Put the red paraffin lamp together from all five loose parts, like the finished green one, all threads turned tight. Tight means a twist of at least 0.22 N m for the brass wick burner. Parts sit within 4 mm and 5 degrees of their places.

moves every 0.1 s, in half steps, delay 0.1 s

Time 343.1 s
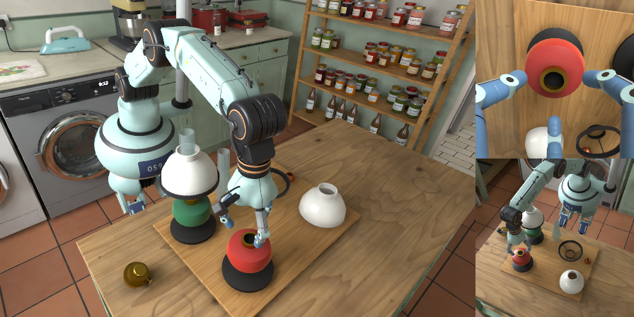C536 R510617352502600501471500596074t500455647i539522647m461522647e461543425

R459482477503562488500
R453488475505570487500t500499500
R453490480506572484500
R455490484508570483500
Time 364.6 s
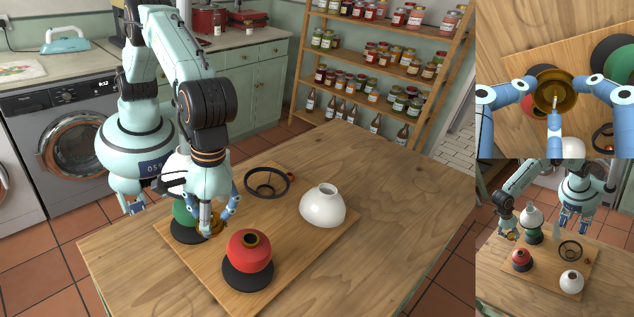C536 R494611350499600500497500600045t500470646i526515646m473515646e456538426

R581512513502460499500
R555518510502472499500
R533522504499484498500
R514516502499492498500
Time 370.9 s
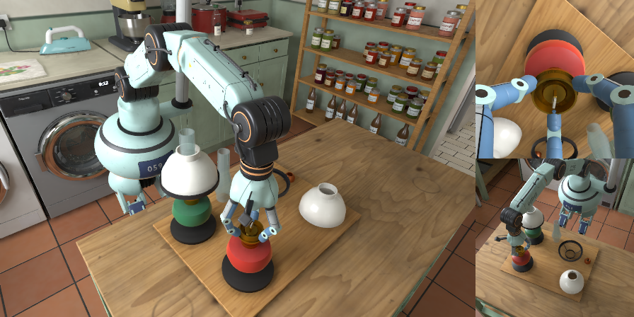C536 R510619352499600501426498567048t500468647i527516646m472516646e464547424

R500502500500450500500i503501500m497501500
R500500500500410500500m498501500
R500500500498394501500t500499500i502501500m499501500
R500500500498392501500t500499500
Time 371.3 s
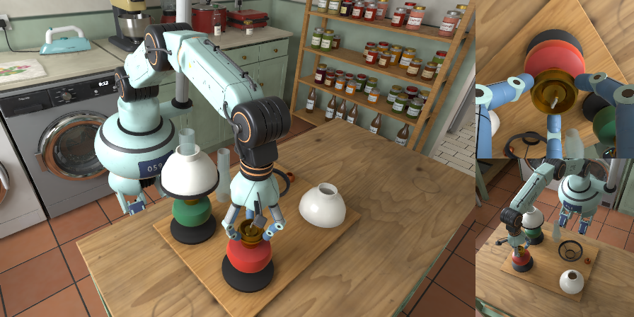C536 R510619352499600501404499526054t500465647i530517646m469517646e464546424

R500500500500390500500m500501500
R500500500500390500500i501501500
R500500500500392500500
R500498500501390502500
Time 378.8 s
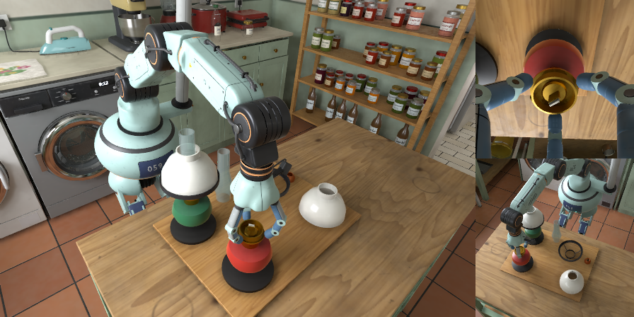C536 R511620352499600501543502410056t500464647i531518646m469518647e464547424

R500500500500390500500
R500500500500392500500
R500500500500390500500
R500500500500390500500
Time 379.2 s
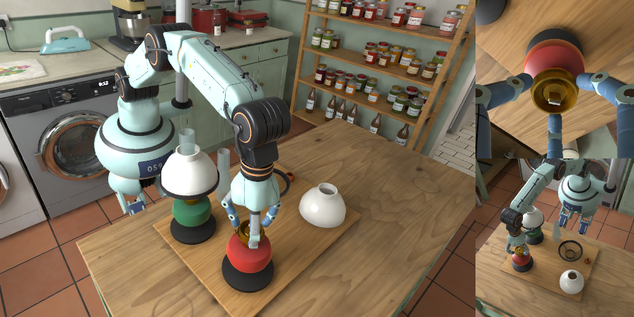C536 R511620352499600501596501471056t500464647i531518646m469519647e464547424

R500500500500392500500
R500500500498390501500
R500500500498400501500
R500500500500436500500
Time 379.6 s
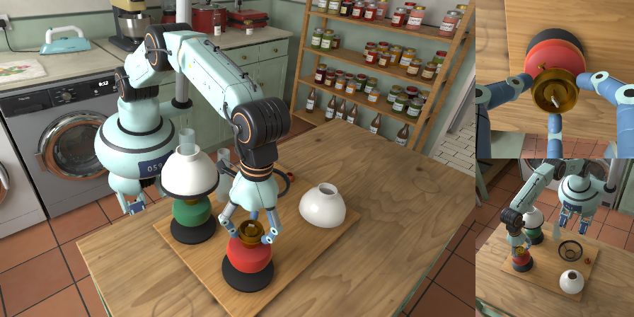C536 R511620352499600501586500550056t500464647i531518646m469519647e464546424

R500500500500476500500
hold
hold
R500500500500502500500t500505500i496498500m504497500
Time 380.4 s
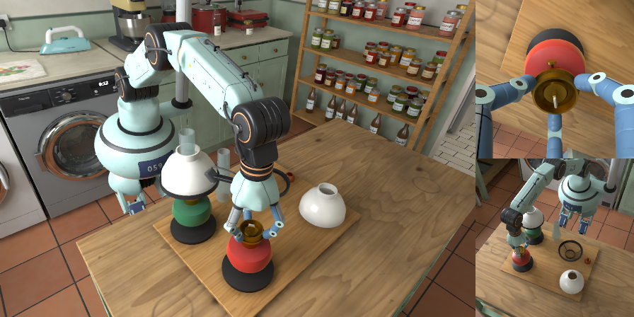C536 R511620352499600501576500565049t500468647i529517647m472516647e464546424

R500500500500518500500t500509497i487493496m512493496
R500500500500554500500t500515494i479488491m519488491
R500500500500590500500t500517493i477487490m521487490
R500500500500606500500
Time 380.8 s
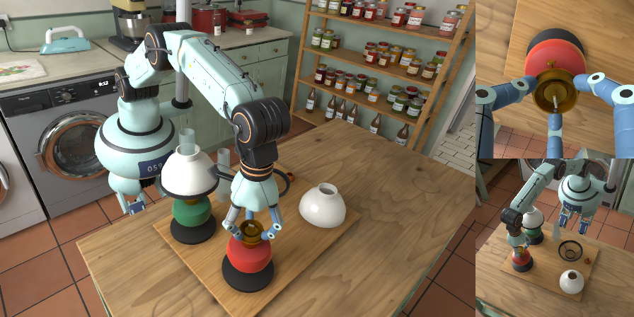C536 R511620352499600501592501539045t500470646i528516646m474515646e464547424

R500500500500608500500
R500500500502610499500
R500500500502608499500
R500500500500610500500
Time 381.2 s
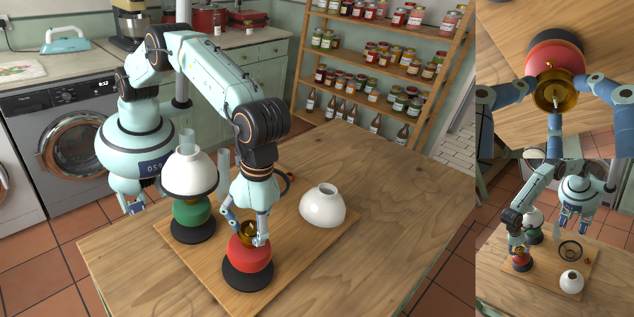C536 R510620352499600501591502459045t500470646i528515646m474515646e464547424

R500500500500608500500
R500500500500610500500
R502500499500608500500
R502500499500606500500
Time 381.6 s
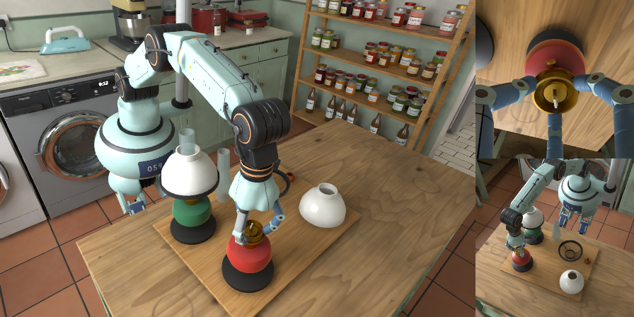C536 R510620352498600501532502405045t500470646i528515646m474515646e464547424

R500500500499608498500
R500500500499610498500
R502500499500608500500
R502500499500608500500
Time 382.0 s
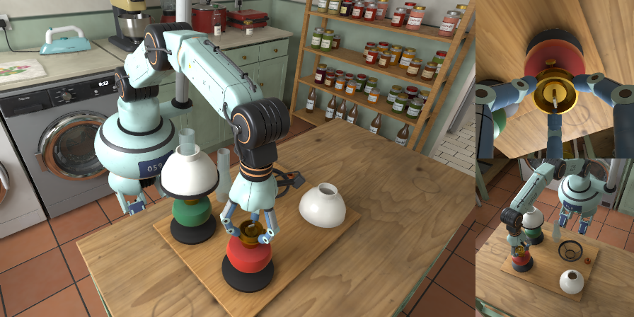C536 R510620352499600501452501412045t500470646i527515646m474515646e464547424

R499500498500608500500
R499500498500608500500
R501500497500608500500
R499500498500608500500
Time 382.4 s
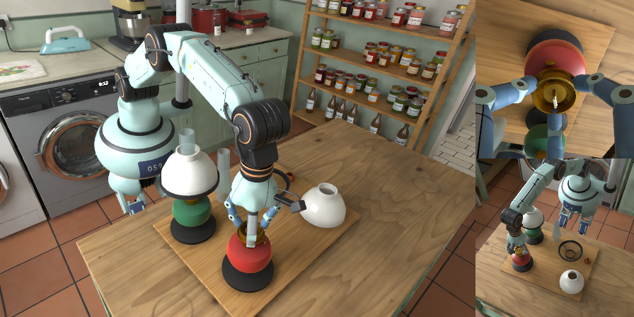C536 R511620352499600502403499476045t500470646i527515646m474515646e464547424

R499500498498606501500
R499500498498610501500
R499500498500600500500
R499500498500564500500
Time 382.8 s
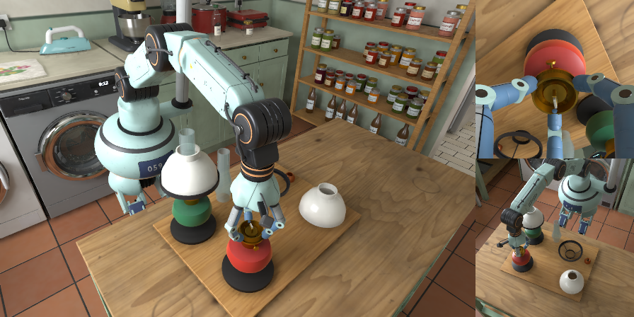C536 R511620352499600501416498553045t500470646i527515646m474515646e464547424

R499498498500522500500
hold
hold
Rt500509497i489494496m511494496
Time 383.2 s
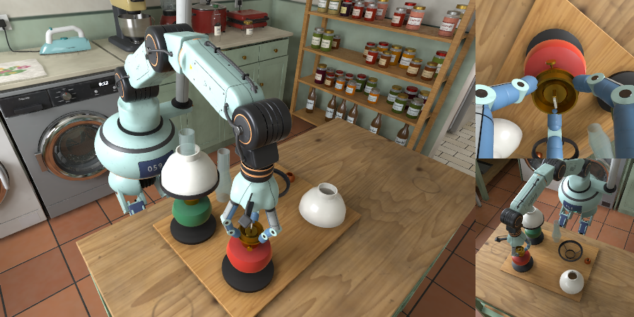C536 R511620352499600502427498568045t500470646i527515646m474515646e464547424

R499500498498496501500t500499500i500500501m501500500
R499500498498494501500t500498500i502501500m498501500
R498500501500486500500t500496500i504501500m497502500
R500500500500450500500
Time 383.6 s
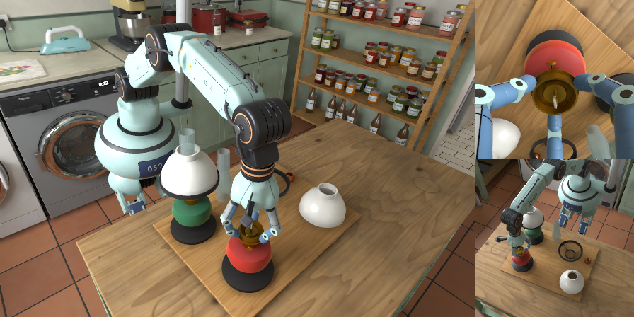C536 R511620352498600501423498564051t500467646i529517647m471516647e464547424

R500500500500412500500i502501500
R500500500500396500500m499501500
R500500500500390500500t500499500
R500500500500392500500m499501500
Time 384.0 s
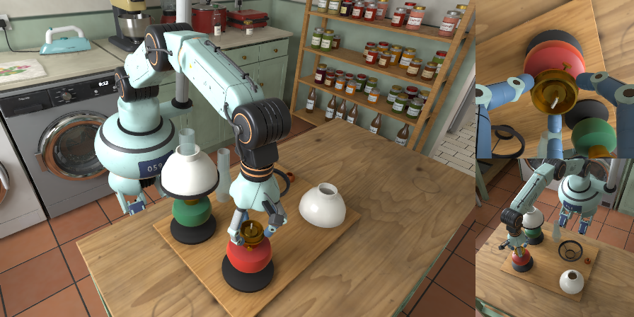C536 R511620352499600501400499496055t500465646i531517647m469518646e464547424

R500500500500390500500t500499500
R500500500500392500500
R500500500500392500500
R500500500500392500500
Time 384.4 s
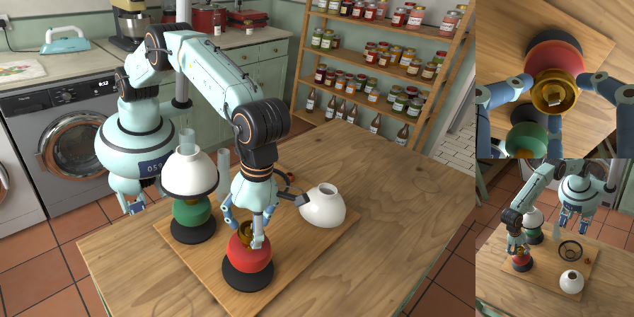C536 R511620352499600501436500423056t500464646i531518647m469518646e464547424

R500500500501390502500
R500500500501390502500i501501500
R500500500500392500500
R500500500500390500500
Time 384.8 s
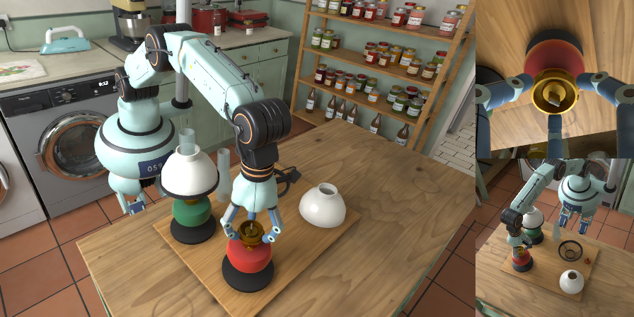C536 R511620352499600501513501401056t500464646i532518647m469518646e464547424

R500500500500390500500
R500500500500392500500
R500500500500390500500
R500500500500390500500
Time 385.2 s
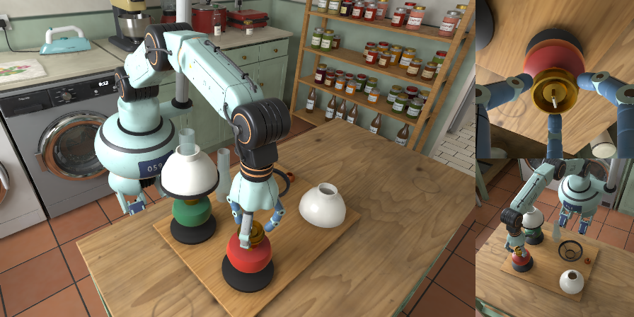C536 R511620352499600501583501444057t500464646i532518647m469518646e464547424

R500500500501392502500
R500500500499390503500
R500500500500390500500
R500500500500390500500
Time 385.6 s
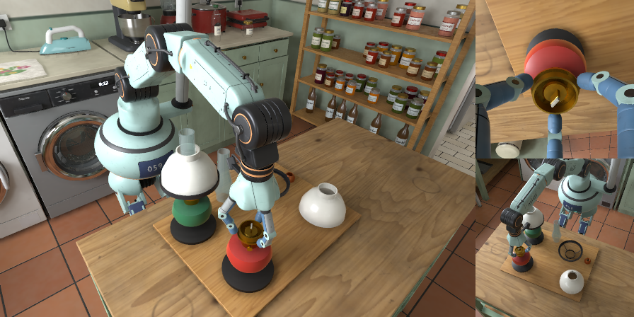C536 R511620352499600501597501522057t500464646i532518647m469518646e464547424

R500500500500398500500
R500500500500436500500
hold
R500500500500498500500
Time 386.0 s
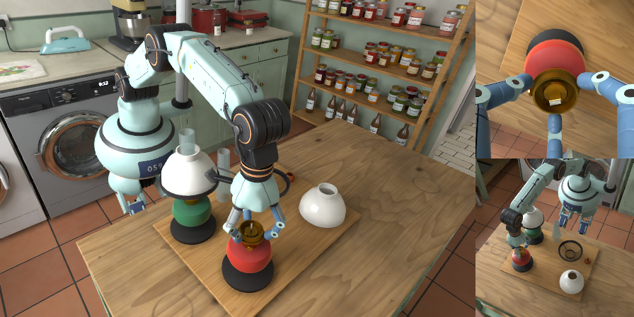C536 R510620352499600501575500566057t500464646i532518647m469518646e464547424

hold
Rt500504500i496498500m504497500
hold
R500500500500502500500t500504500i496498500m504497500
R500500500500504500500t500504500i496497500m504498500
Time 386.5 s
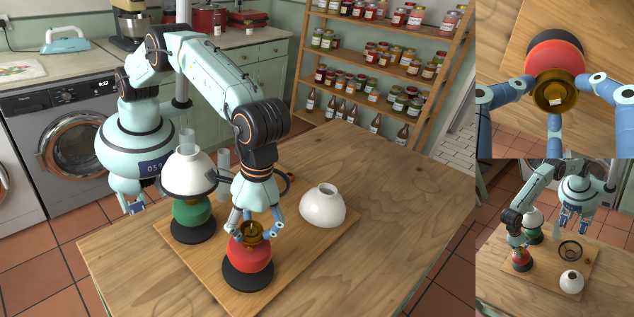C536 R511620352499600501576500565050t500468646i529517647m472516647e464547424

R500500500500504500500t500500501i499499499m501499499
R500500500500508500500t500506498i491495497m509495497
R500500500500518500500t500513495i482490493m517490493
R500500500500554500500t500517493i477488490m522487490
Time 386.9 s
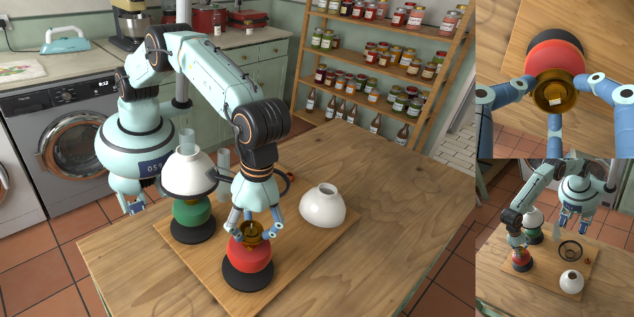C536 R511620352499600501581500559046t500469646i528515646m474516646e464547424

R500500500500590500500
R500500500500604500500
R500500500500606500500m520487490
R500500500500610500500
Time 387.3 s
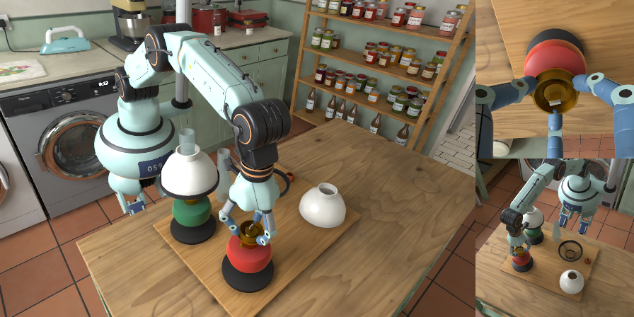C536 R510620352499600501599501489045t500469646i527515646m474516646e464547424

R500500500500608500500
R500500500500606500500
R500500500500610500500
R500500500499608498500
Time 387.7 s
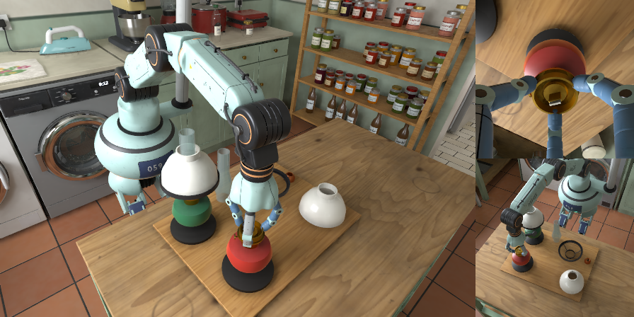C536 R510620352498600501560502420045t500469646i527515646m474515646e464547424

R500500500499610498500
R500500500500608500500
R502500499500608500500i479490491m519487491
R502500499500608500500
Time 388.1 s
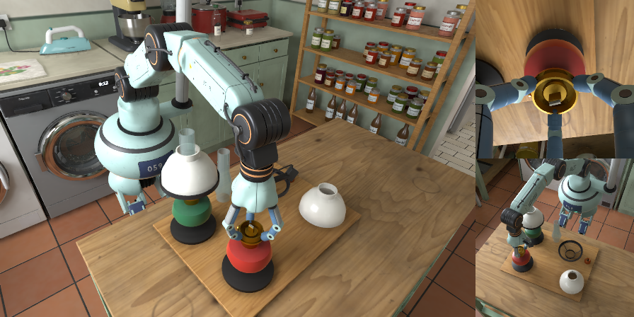C536 R510621352498600501482501402045t500469646i527515646m474515646e464547424

R500500500500608500500
R500500500499610498500
R499500498499604498500
R499500498500578500500
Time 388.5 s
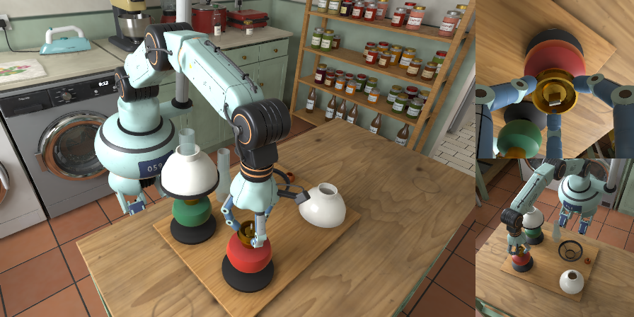C536 R510621352499600501416500445045t500469646i526516646m473514646e464547424

R499500498500550500500
R500500500500538500500
R500500500500536500500
R499500498500536500500
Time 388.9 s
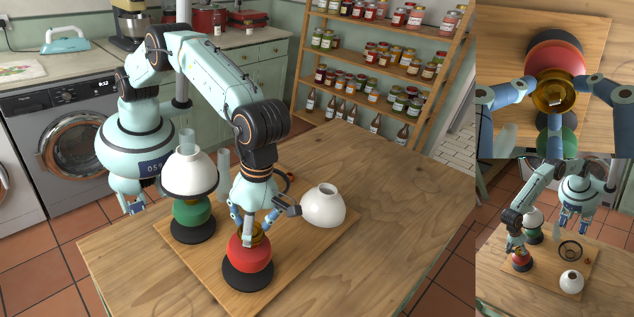C536 R511621352499600501403499476045t500469646i527514646m474516646e464547424

R499500498500536500500
R499500498500536500500
R499500498500534500500t500517494m518484491
R499500498500528500500i478493491
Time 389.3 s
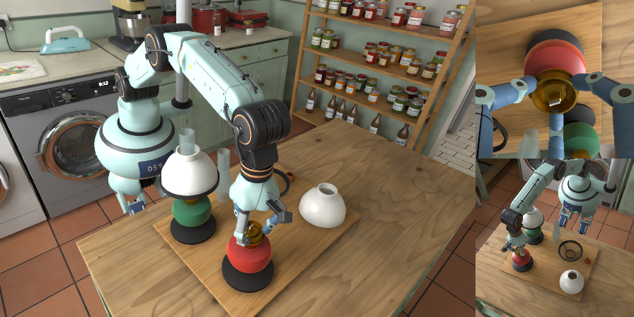C536 R510621352499600502400499502045t500469646i528513646m475517646e464547424

R499500498498518501500
R499500498498514501500i477495491m517482490
R499500498499514498500
R499500498499514498500
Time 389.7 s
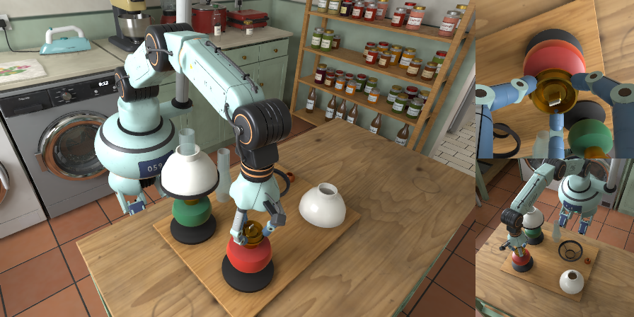C536 R510621352499600501401499514045t500469646i528513646m475517646e464547424

R499500498500514500500i476496491m516480490
R501500497500514500500
R499500498500514500500
R500500500500514500500
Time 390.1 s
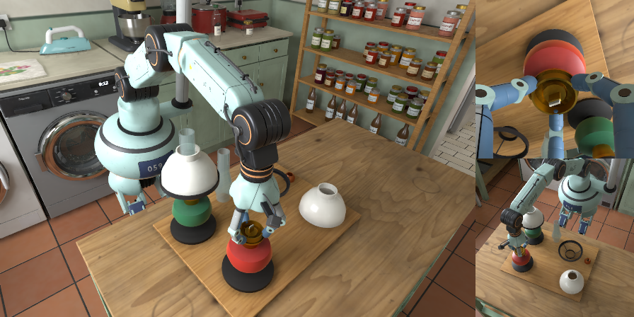C536 R510621352499600501403498522045t500469646i527513646m474517646e464547424

R500500500500496500500i476497491m516479490
hold
hold
hold
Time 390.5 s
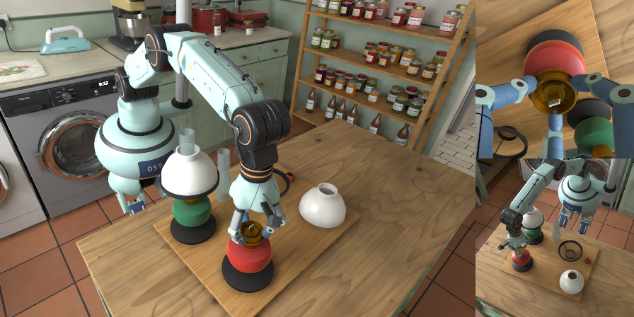C536 R510621352499600502402498520045t500469646i527513646m474516646e464547424

Ri477498492m517479490
Rt500514496i479497493m514483492
Rt500501501i492505500m505494500
Rt500476506i518514506m486504505
Rt500459503i536523503m466517503
Rt500455498i543522498m465521501
Rt500474496m473518497
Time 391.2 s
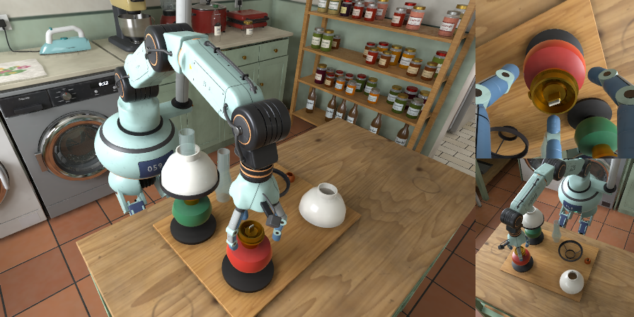C536 R511621352499600501402498520117t500430650i557535651m446530651e464547424

Rt500488497m483511496
Rt500495498
hold
Rt500498499
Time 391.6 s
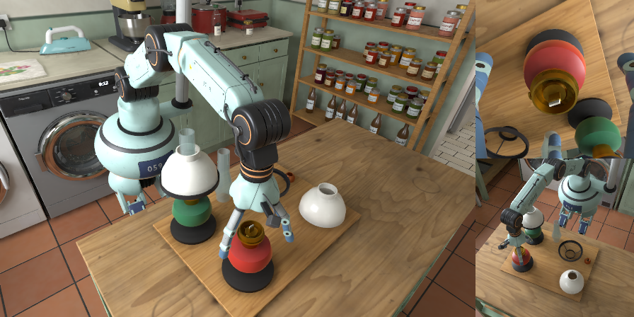C536 R511621352499600501402498521142t500418647i571541647m429541647e464547424

R501488502t500512500i491494500m509495499
R502460504t500514500i490494500m510494499
R509444524499494503500t500512500i491494500m508495499
R524448562498482505500t500507499i491495499m509495499
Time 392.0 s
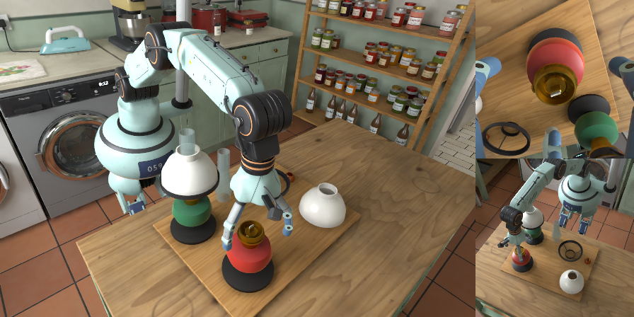C536 R511614354498600501402498519124t500431647i561535647m439535647e464544426

R535462590499476507500t500505500i491494500m510494500
R539480597501474506500t500505500i490494500m510494500
R538498595503474505500t500506500i490494500m511494500
R540512600504472505500t500507500i490494500m510494500
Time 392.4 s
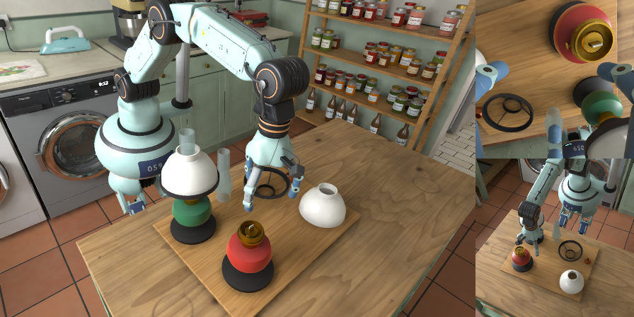C536 R519609374494600500400494500101t500438647i549528647m451528647e465533438

R543524606506470504500t500508500i490494500m510494500
R544536608507468501500t500508500i490494496m510494496
R544544603508468498500t500509500i489494492m510494492
R546548602507468497500t500509500i494497494m506497494
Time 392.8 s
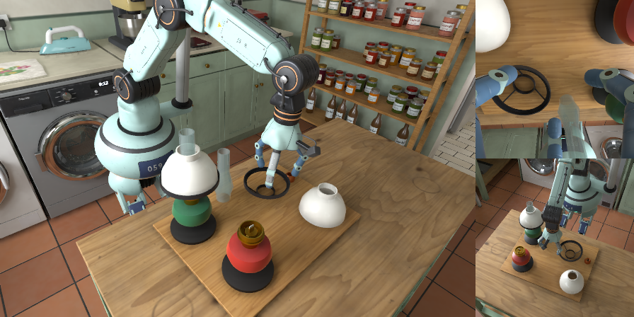C536 R529616398492600502403493476073t500448647i535520643m465520643e468528448

R549546601506468493500t500511496i496498494m504498494
R552546602505466491500t500512492i498499497m502499497
R551544600503468492500t500507497i495497497m505497497
R552544597499468494500t500510500i487493495m513493495
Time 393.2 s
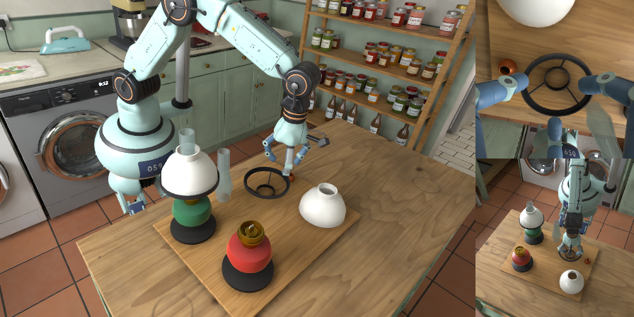C536 R540626420496600504412498452056t500462641i531518637m470518637e472527455

R548546588497470495500t500501499i501500500m499500500
R539554574497476495500t500503497i499500500m501500500
R527556549498484496500t500498495i507504502m493504502
R514552525501492497500
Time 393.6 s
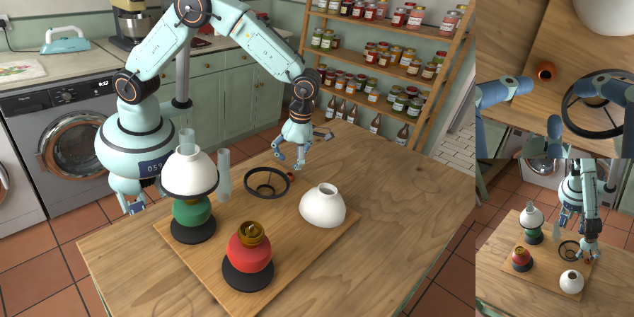C536 R548638436498600501423499437049t500466639i528516636m473516636e479530460

R504538509501496497500
R501520502t500499500
hold
hold
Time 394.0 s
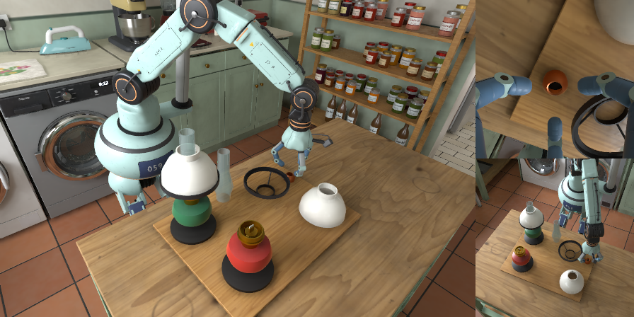C536 R549643437499600501424500435056t500464637i531518637m469518637e481532460

hold
R496520500t500505496i496497496m504497496
R494542501t500505498i496497499m504497499
R496548500t500511495i486492494m514492494
R497542499t500502498i500501500m500500499
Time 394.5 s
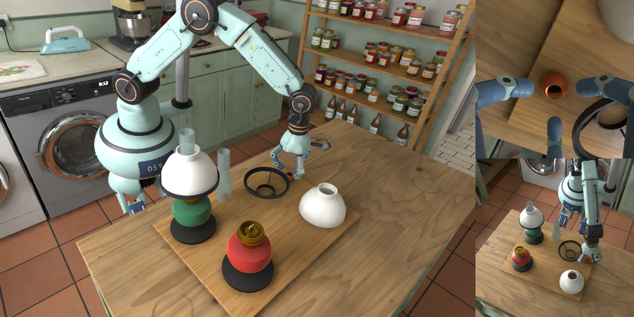C536 R548649437499600501424500435047t500469635i527515635m473515635e483534459

R498524501t500505498i490494492m510494492
Rt500496501i504503500m495503500
Rt500497500
Rm494504503
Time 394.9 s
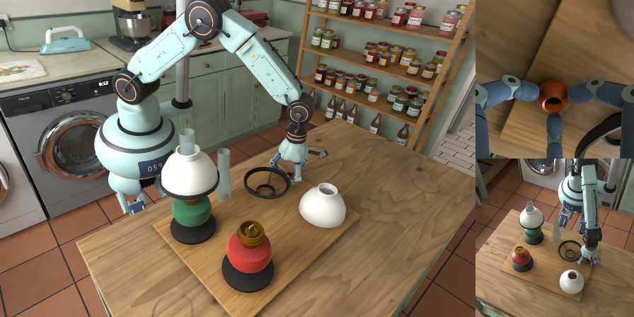C536 R548653437499600501424500435037t500472633i522513631m478513631e484535458

hold
Rt500504500i496497500m504498500
Rt500510500m509495500
Rt500506500m504497500
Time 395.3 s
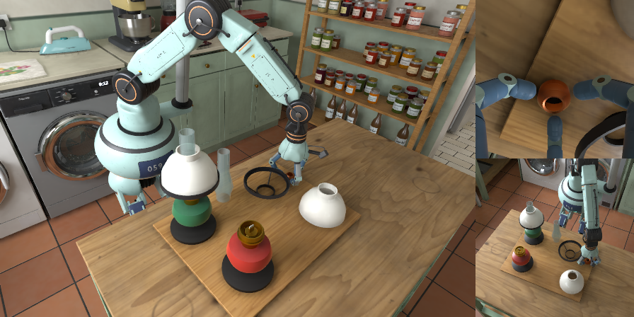C536 R548653437500600501424501435040t500472633i524514633m476514633e484535458

Rt500504500i496497500m504497500
Rt500502500i496498500m503498500
hold
Rt500499499i498499499m502499499
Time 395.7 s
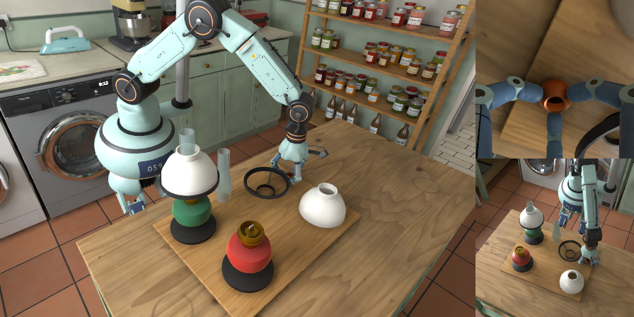C536 R548653437500600501424501435030t500477633i520511633m480511633e484535459

Rt500501497i495497496m505497496
Rt500504497i492496495m508496495
Ri493496496
Ri493497496
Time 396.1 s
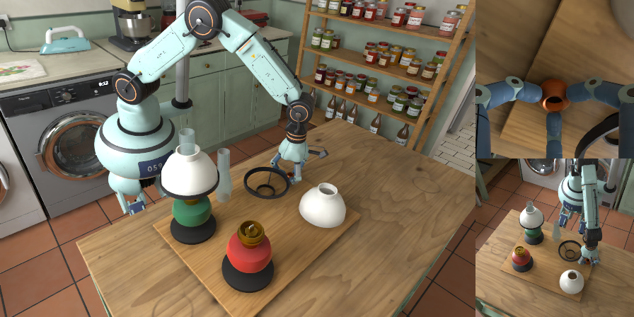C536 R548653437500600501424501435030t500476632i520511632m480510633e484535458

R500496500m507497496
R500490500
R500480500
R500472500
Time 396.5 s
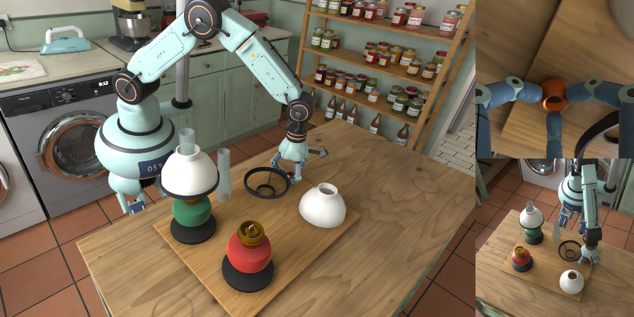C536 R548651437500600501424501435030t500477632i520511633m480511633e483534459

R500468500
R500468500
R500478500
hold
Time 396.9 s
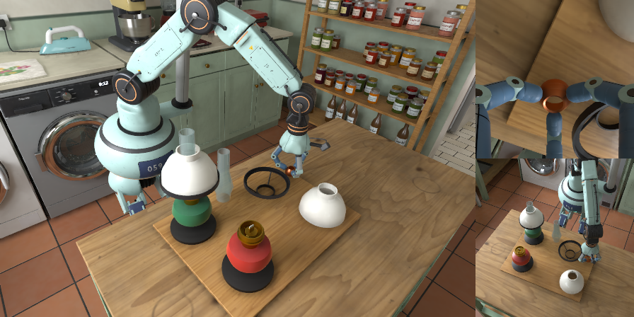C536 R548645437500600501424501435030t500477632i520511633m480511633e480531460

hold
hold
R498476496
R498450490
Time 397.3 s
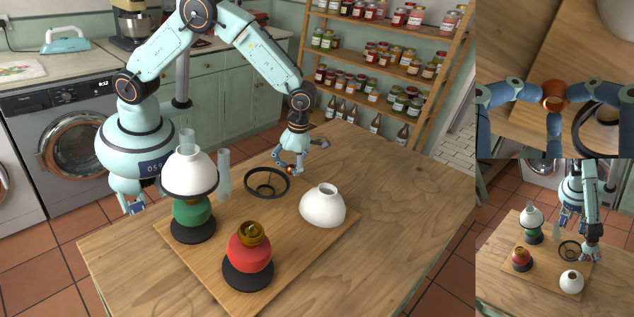C536 R548642437500600501424500435030t500477632i520511633m480511633e480531460

R494434472
R490430450501502502500
R482434424501504502500
R473442404500504500500
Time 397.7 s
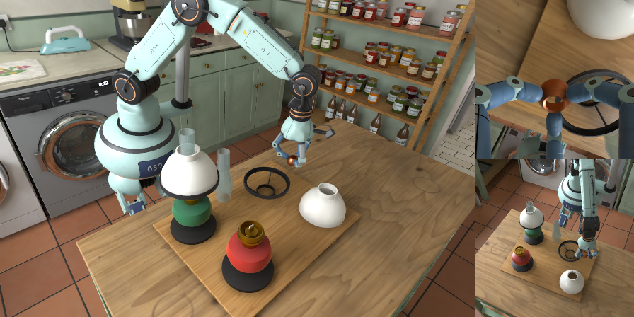C536 R546628427499600502423500436030t500477632i520511633m480511633e474527458

R464452395500506500500
R458460391500506500500t500504498i493496496m507496496
R455468393500506500500
R451470395498506501500
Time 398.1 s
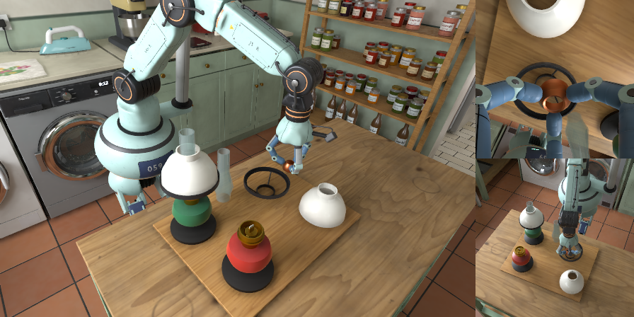C536 R537619404500600503420502440030t500476632i520511633m480510633e469528450

R447470395498504501500
R443470396498504501500
R444474398498506501500
R445476396498506501500
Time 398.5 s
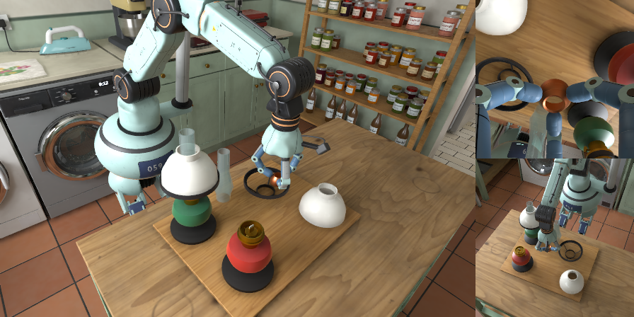C536 R525612380500600502418501443030t500476632i520511633m480510633e465531441

R447480397499504503500
R448486398499504503500
R458502409498504501500
R467516425498504501500
